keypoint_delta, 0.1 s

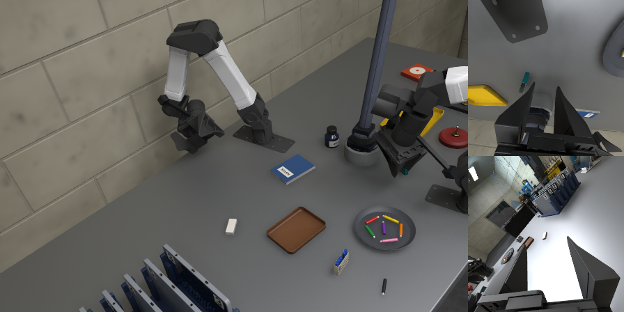R -217 670 938, 10 13 -99, -88 48 -2, 75. L 322 737 803, -14 93 34, -91 2 -42, 40. Camera 792, -8 62 78, 99 14 0

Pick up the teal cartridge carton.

L504499500519498527528496499
